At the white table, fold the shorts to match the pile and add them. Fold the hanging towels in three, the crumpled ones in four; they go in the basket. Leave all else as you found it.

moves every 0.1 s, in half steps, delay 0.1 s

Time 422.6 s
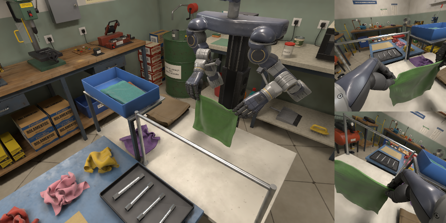C536 R530641473509596474434486426000t516541624i522551626m505549625r487547622l472549610e570654548 L571639436451581531569515571000t515459625i522450626m504451626r488453622l472451609e664643481

Le481520509
hold
L500498503
hold
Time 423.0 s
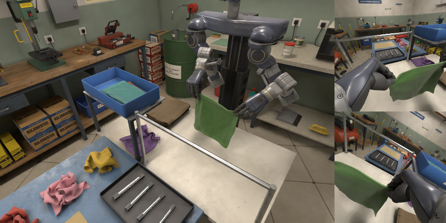C536 R530640474506597476434486426000t516541624i522551626m505549625r487547622l472549610e571654547 L572640436448580530566514574000t515459625i522450626m504451626r488453622l472451609e657651485

hold
hold
R498500503
hold
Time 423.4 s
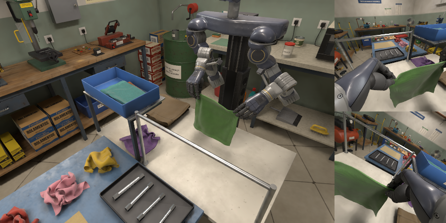C536 R530640474506597476434486426000t516541624i522551626m505549625r487547622l472549610e571654547 L572640436449580531566514574000t515459625i522450626m504451626r488453622l472451609e657651485

hold
hold
hold
hold
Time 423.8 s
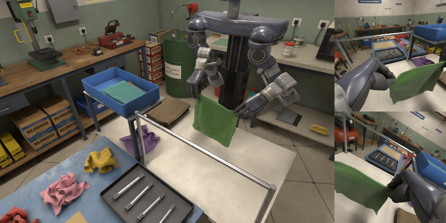C536 R530640474506597476434486426000t516541624i522551626m505549625r487547622l472549610e570654547 L572640436449580531566514574000t515459625i522450626m504451626r488453622l472451609e658651485

hold
hold
hold
hold
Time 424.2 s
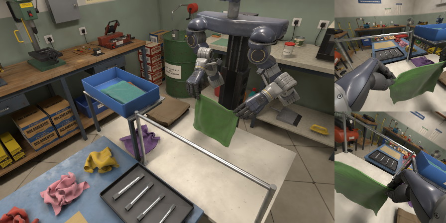C536 R530640474506597476434486426000t516541624i522551626m505549625r487547622l472549610e570654547 L572640436449580531566514574000t515459625i522450626m504451626r488453622l472451609e658651485

hold
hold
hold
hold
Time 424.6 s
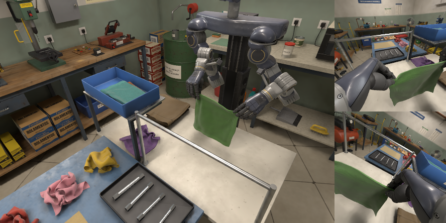C536 R530640474506597476434486426000t516541624i522551626m505549625r487547622l472549610e570654547 L572640436449580531566514574000t515459625i522450626m504451626r488453622l472451609e658651485

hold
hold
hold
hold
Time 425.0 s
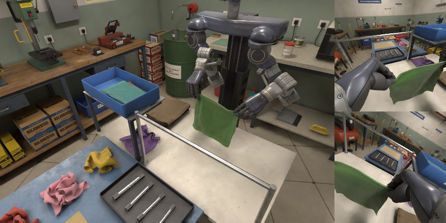C536 R530640474506597476434486426000t516541624i522551626m505549625r487547622l472549610e570654547 L572640436449580531566514574000t515459625i522450626m504451626r488453622l472451609e658651485

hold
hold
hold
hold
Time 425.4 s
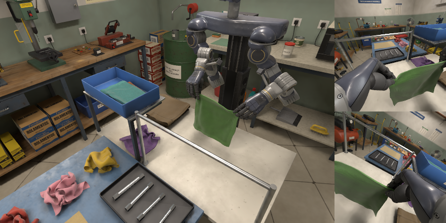C536 R530640474506597476434486426000t516541624i522551626m505549625r487547622l472549610e570654547 L572640436449580531566514574000t515459625i522450626m504451626r488453622l472451609e658651485

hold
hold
R504510508 L506500512e476520512
R509522514 L512506518e450542525
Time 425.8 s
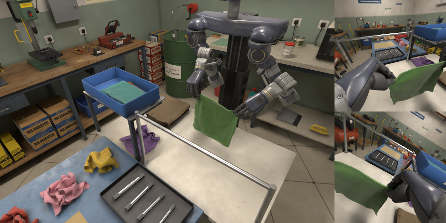C536 R530640474506597476434486426000t516541624i522551626m505549625r487547622l472549610e570654547 L572640436449580531566514574000t515459625i522450626m504451626r488453622l472451609e658651485

R510530517 L515514521i496524487e434548534
R508536513 L515520521e430544536
R503542507 L507526510e436534530
R497542498 L497530498e447524518
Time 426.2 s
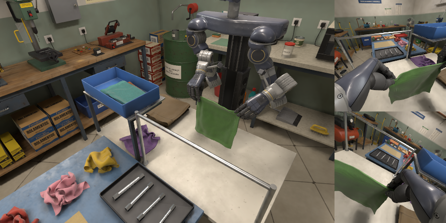C536 R532646476506597476434486426000t516541624i522551626m505549625r487547622l472549610e568659555 L575643440448580530566514574000t515458625i522449626m504450626r488453622l472451609e644660492

R486540485 L485534484e454518506
R476536475 L474536474e459514495
R473534473 L471536469e464508491
R474532474 L469534468e470506491
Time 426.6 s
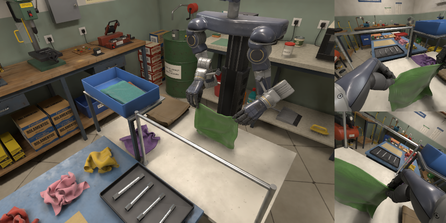C536 R529655473506597476434486426000t516541624i522551626m505549625r487547622l472549610e564661559 L572650436449580531566514574000t515458625i522449626m504450626r488453622l472451609e634665494

R476530475 L470532471
R476528475 L471530472
R476526475 L472528470
R476526475e501496488 L472528470
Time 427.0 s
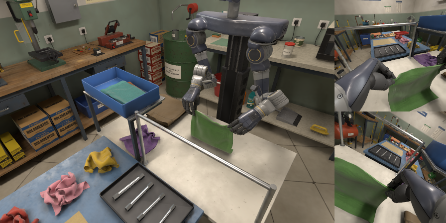C536 R523662466506597476434486426000t516541624i522551626m505549625r487547622l472549610e562662557 L565658429449580531566514574000t515458625i522449626m504450626r488453622l472451609e630665491

R478528476e501496488 L472530470
R478530479e497498490 L473532473
R478532479e495498489 L474534474
R478532479 L476534475
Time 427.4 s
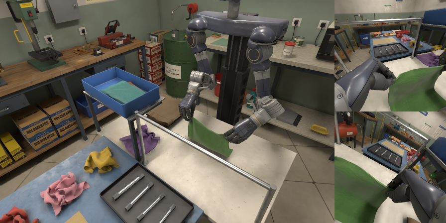C536 R518669461506597476434486426000t516541624i522551626m505549625r487547622l472549610e562661554 L559665422449580531566514573000t515458625i522449626m504450626r488453622l472451609e631664487

R479532478 L476536475
R480534480 L476538475
R481534482 L479536478
R485530484 L481532482
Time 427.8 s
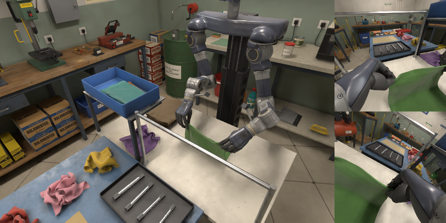C536 R513677455506597476434486426000t516541624i522551626m505549625r487547622l472549610e560660552 L553674416449580531566514573000t515458625i522449626m504450626r488453622l472451609e630663483

R488524489 L485526487
R490518493 L491520491
L495510496
hold
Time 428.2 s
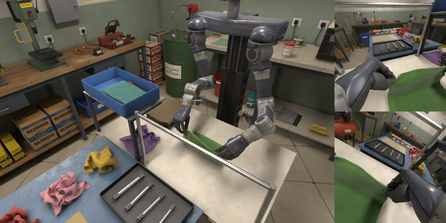C536 R510683452506597476434486426000t516541624i522551626m505549625r487547622l472549610e559660550 L550680412449580531566514574000t515458625i522449626m504450626r488453622l472451609e629663481

R500498503 L500496503
hold
hold
hold
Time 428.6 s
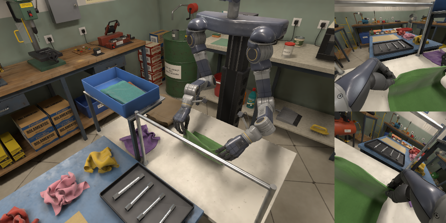C536 R510683452506597476434486426000t516541624i522551626m505549625r487547622l472549610e559660550 L550680412449580531566514574000t515458625i522449626m504450626r488453622l472451609e629663481

hold
hold
R506500509495500504500 L507500510498500503500
R510500517493500507500 L513502519493500507500
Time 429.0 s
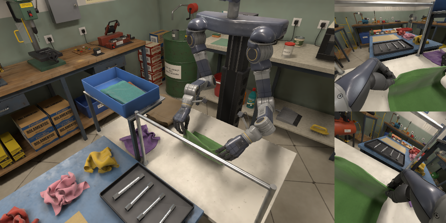C536 R510683452506597476434486426000t516541624i522551626m505549625r487547622l472549610e559660550 L550680412449580531566514574000t515458625i522449626m504450626r488453622l472451609e629663481

R514502525487500511500 L520502527487500511500
R518504530483500513500 L525506533485500514500
R521510532481500516500 L529512536481500516500
R522516531479500519500 L529518536479500519500
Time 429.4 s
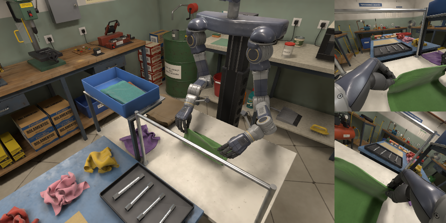C536 R513684456499595468435475428000t516541624i522551626m505549625r487547622l472549610e556665563 L554682417443578524565525572000t515458625i522449626m504450626r488453622l472451609e626666493

R523522529478500521500 L528524533478500521500
R523526529479500519500 L527528532477500518500
R524528528479500515500 L527530532478502516500
R524528528481500513500e440496545 L528530533482502514500
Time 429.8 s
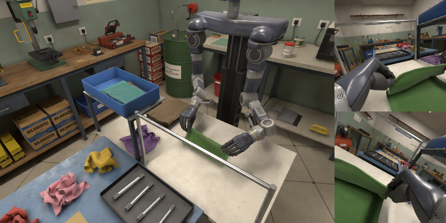C536 R518688462485587453441454434000t516541624i522551626m505549625r487547622l472549610e543668581 L559686423431572511559546567000t515458625i522449626m504450626r488453622l472451609e613668509

R523528529485500511500e458494534 L528528533486500512500e472494524
R523526529487502511500e471494526 L527528532487500511500e483496520
R526526529489500509500e479496519 L525528530489502509500e488498513
R524526528490500507500e485496517 L526528529489502509500e490498507
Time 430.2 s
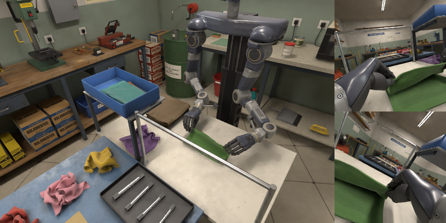C536 R522694467477579443446441440000t516541624i522551626m505549625r487547622l472549610e532667589 L565693430424565503554559560000t515458625i522449626m504450626r488453622l472451609e606667515

R521524525491500506500e491496513 L526528526491500509500
R520522524494500505500 L522524524494500505500
R515518521496500505500 L518518520
R512512514498500503500 L513514517499500502500
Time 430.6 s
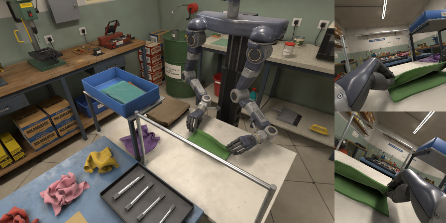C536 R527699472473574438449434444000t516541624i522551626m505549625r487547622l472549610e529666593 L570699435421561499550566556000t515458625i522449626m504450626r488453622l472451609e604667517

R507508507
L503502502
hold
R500498503
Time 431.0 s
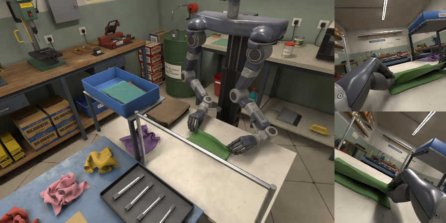C536 R529701474472573438451433445000t515541624i522551626m505549625r487547622l472549610e529666593 L572701437420560499549567556000t515458625i522449626m504450626r488453622l472451609e603666517

hold
hold
L503498500
hold
hold
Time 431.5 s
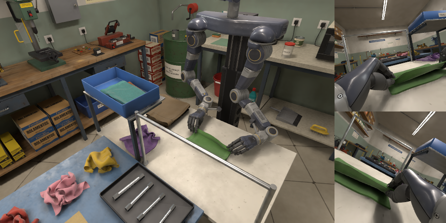C536 R529701474472573438450433444000t516541624i522551626m505549625r487547622l472549610e528666593 L572701437420560499549567556000t515458625i522449626m504450626r488453622l472451609e603666517

L502500501
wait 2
Rt504535481i496478489m500491495r500502500l500501500 Lt505464480i497522489m501511493r500498500l500498501
Rt502517492i498495498m499501498r500508500l499505500 Lt503483491i498507496m501500497r499492500l498492501
Rt500495499i499509499m500511499r500520502l499515500 Lt501506499i499489501m501489499r500485500l499483501
Rt500486500i499514499m501518501r500514500l500518500 Lt501515500i500485500m501485501r499485501l500483500
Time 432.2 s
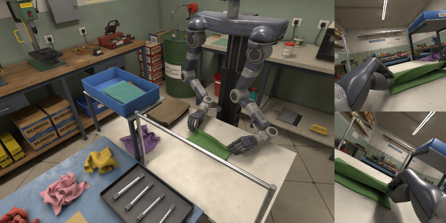C536 R529701474472573438450433444000t515541624i522552626m503549625r487549622l472551610e528666593 L572701436420560499549567556000t514458624i521448626m502449626r487451622l472449610e603667517

Rt500483501i499514498m501517501r501508499l501512500 Lt501518501i500485499m501486500r501491500
Rt500488501i499509499r500504499l501506499 Lt500512501i500492499m501492500r500494500l501495499
Rt500497500i500502500m500502500 Lt500503500i500499499m501498499
Li500502500
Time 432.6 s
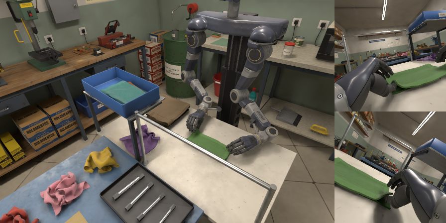C536 R529701474472573438450433445026t515527624i521568625m504568625r488564622l472568609e528666593 L572701436420560499549567556026t515474624i521432625m504433625r488436622l472432610e603667517

Rt500501500m500498500 Lm500501500
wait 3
R502498504 L505498504
R506498509 L509496504
R510496517 L515494506
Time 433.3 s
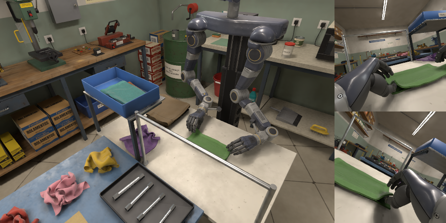C536 R529701474472573438450433445025t515527624i521567625m504566625r487567622l472569609e528666593 L572701437420560499549567556025t515473624i521434625m504434625r487434622l472431609e603667517

R511492523 L520492510
R511490525 L523490509
R511486525e491494516 L524486508
R508484526e494494518 L525484506
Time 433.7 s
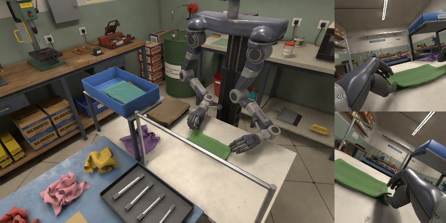C536 R531700478472573437450433445025t515527624i521567625m504566625r487567622l472569609e525665595 L576699438420560499549567556025t515473624i521434625m504434625r487434622l472431609e603666517

R507482525 L525482506
R507482525 L522480504
R506480522 L519480501
R504482518 L516480502
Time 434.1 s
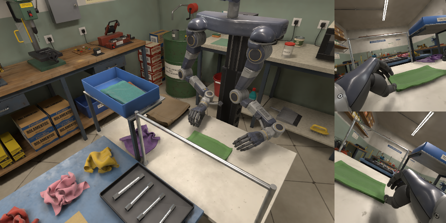C536 R533696484472573438450433445025t515527624i521567625m504566625r487567622l472569609e523664599 L581696439420560499549567556025t515473624i521434625m504434625r487434622l472431609e603667516

R503484512 L512484501
R501488508 L507490500
hold
L502498501
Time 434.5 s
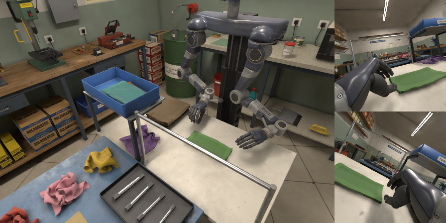C536 R533693486472573438450433444025t515527624i521567625m504566625r487567622l472569609e522663601 L584692439420560499549567556025t515473624i521434625m504434625r487434622l472431609e603667515

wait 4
R503498500
hold
hold
hold
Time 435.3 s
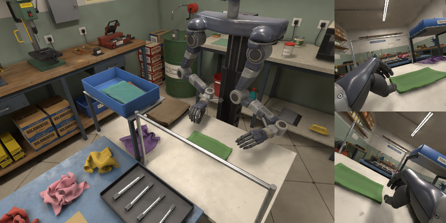C536 R533693486472573438450433445025t515527624i521567625m504566625r487567622l472569609e522663601 L584692438420560499549567556025t515473624i521434625m504434625r487434622l472431609e603667515

Rt504502501i500504501m500501500 L500498503
Rt528515497i501524501m499513504r500506501l500501500
Rt547533485i503548492m499535504r498527502l497510500
Rt545550468i504558480m500566491r497555493l492526496
Rt519556458i504549473m501565478r496564478l490540486
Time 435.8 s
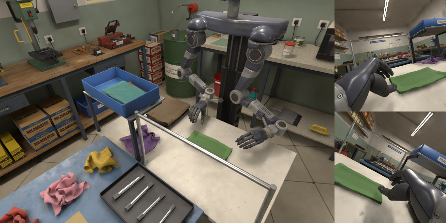C536 R533693486472573438450433445034t555549617i523604623m503592630r486585625l470575609e522663601 L584692439420560499549567556025t515473624i521434625m504434625r487434622l472431609e603667515

Rt494545464i502525483l491540479
Rt488526478i501510492m500517487l496526482
Rt494509493i501505495m500509491r499509491
Rt495504498m500506494l500504495
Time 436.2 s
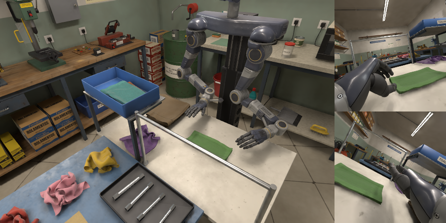C536 R533693486472573438450433445028t560602574i526640600m504648607r483640602l461620588e522663601 L584692439420560499549567556025t515473624i521434625m504434625r487434622l472431609e603667515

R499500502501496498500t496501501 L500498500500504497500t500509500i500491500m500491500r500490500l500491500
R497498498504490498500t496502500r500501499 L497494498500508493500t500515500i500485500m500485500r501489500l501487500
R494496495510484497500 L495488496502512487500r500488500
R490496493512478497500 L493486493503516482500t500507500r500492500l500494500
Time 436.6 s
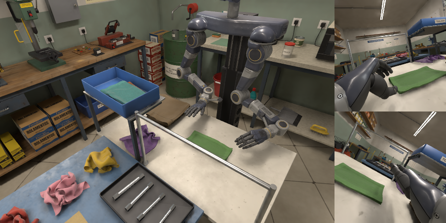C536 R533693486476575438453435440029t556604575i527643597m504653602r482645597l460622585e521662602 L584692438423563502554565554046t515483624i521423626m504423625r488424622l473421609e604667515

R489496492514474495500 L491484491502520480500l500497500
R487496491516470495500t501500500 L490484490502522477500
R487496491516470495500 L489486492502522477500l500499500
R488496489515470496500t499500500 L487488493501524478500
